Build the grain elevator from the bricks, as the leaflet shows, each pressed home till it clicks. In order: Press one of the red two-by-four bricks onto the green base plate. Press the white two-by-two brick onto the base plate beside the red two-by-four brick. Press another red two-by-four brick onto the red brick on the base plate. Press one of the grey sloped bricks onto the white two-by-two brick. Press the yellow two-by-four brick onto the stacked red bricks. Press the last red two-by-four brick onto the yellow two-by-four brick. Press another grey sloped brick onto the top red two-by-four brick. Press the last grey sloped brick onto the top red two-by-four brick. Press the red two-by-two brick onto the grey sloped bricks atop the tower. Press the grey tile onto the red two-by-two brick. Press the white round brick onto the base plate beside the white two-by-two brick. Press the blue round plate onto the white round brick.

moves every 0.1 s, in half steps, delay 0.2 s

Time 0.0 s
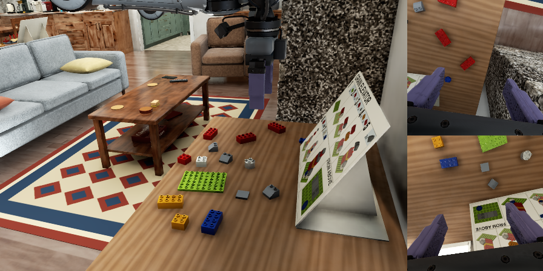C525 R527558418500600500532500595094e437497427 L544556549500600500532500595094e455513551

hold
B505500496
B517499485
B533497472
B545495462
B551494457
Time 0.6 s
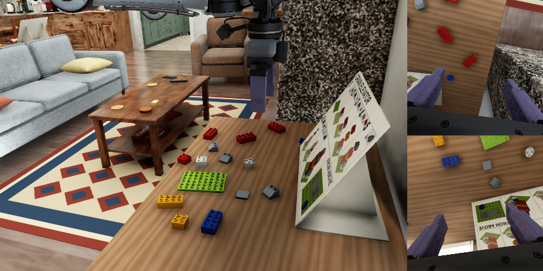C525 R529559409500600500536500593094e440497422 L552556540500600500536500593094e464513545

B551494457
B544495462
B532497473
B516499486
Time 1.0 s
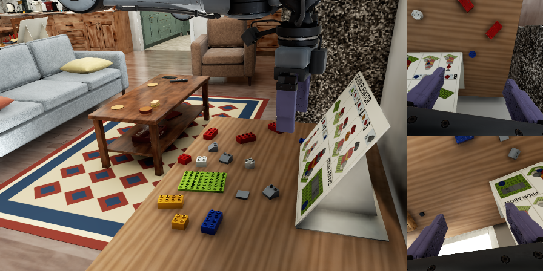C525 R538558381500600500548500588094e450497406 L577556508500600500548500588094e489513526

hold
hold
hold
hold
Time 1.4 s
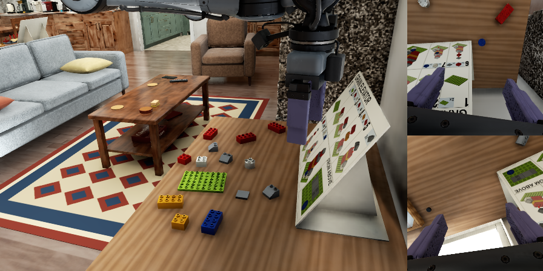C525 R538558377500600500550500587094e452497403 L581556503500600500550500587094e494513522

hold
hold
R500502500 L500502500
R500510500e500512500 L500512500e500512500
R500526500e500528500 L500526500e500528500
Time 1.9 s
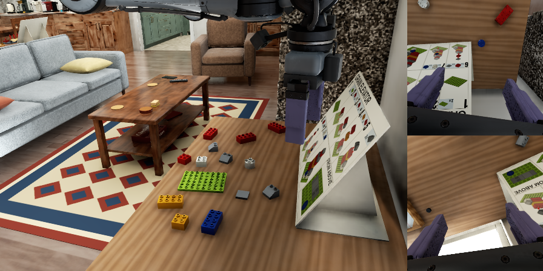C525 R538558377500600500550500587094e452497403 L581556503500600500550500587094e493513522

R499542501e500540500 L499540501e500540500
R500552500e500542500 L500550500e499542499
R500550500e500540500 L500552500e499542499
R500542500e500540500 L500544500e500540500
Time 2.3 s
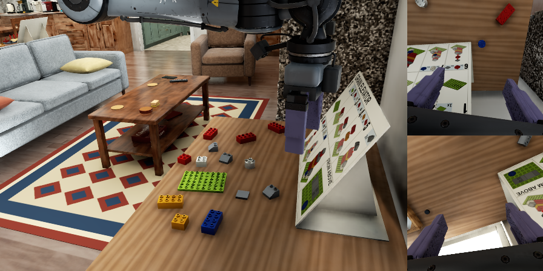C525 R538565377500600500550500587094e452504403 L581563503500600500550500587094e493520521

R500540500e500540500 L500540500e500540500
R500538500e500540500 L500538500e500540500
R500538500e500540500 L500538500e500540500
R500532500e500540500 L500532500e501540501
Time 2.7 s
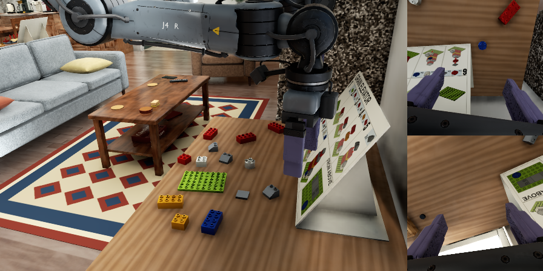C525 R538575377500600500550500587094e452513403 L581573503500600500550500587094e493529521

R500520500e500534500 L500520500e503532503
L500506500
hold
hold
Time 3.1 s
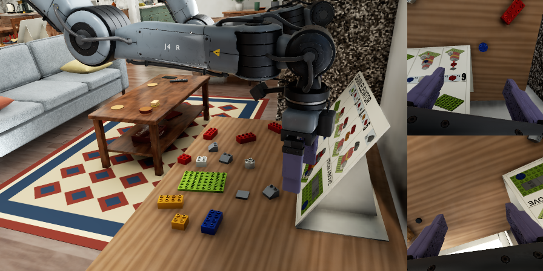C525 R538581377500600500550500587094e452520403 L581579503500600500550500587094e494535522

hold
hold
R495500493 L493512510500502500460
R488500484 L486526525500504500460
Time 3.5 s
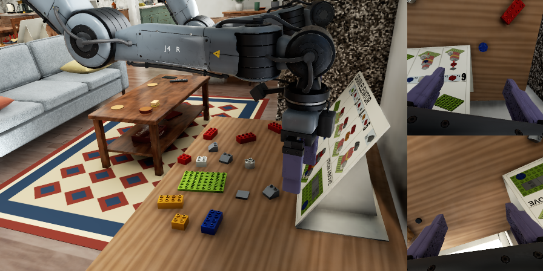C525 R538581377500600500550500587094e452520403 L581579503500600500550500587094e494535522

R476502473 L474550547500514500460
R466502464 L464570564500526500460
R458500454 L456582576500534500500
R455502446 L455586580500538500500
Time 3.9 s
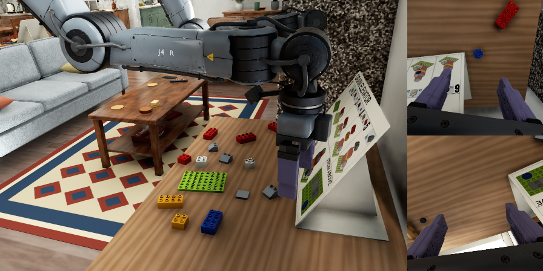C525 R534581371500600500550500587094e448523401 L576589512500600500559500581060e486538524

R455500443 L456586582500538500500
R453500444 L457586580500538500500
R458500451 L463580569501530499500
R462502458 L469572555501520499500
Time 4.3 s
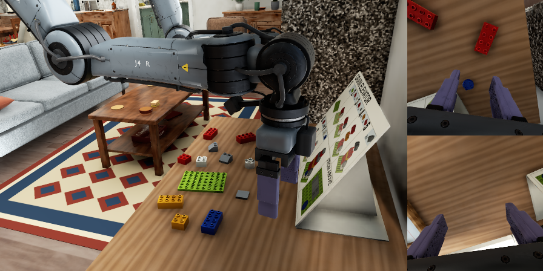C525 R523581359500600500550500587094e441526398 L566608530499600499580501560048e476542527

R474500469 L483554533500510500500
R485500481 L494534516
R495500490 L499514504
L499504501
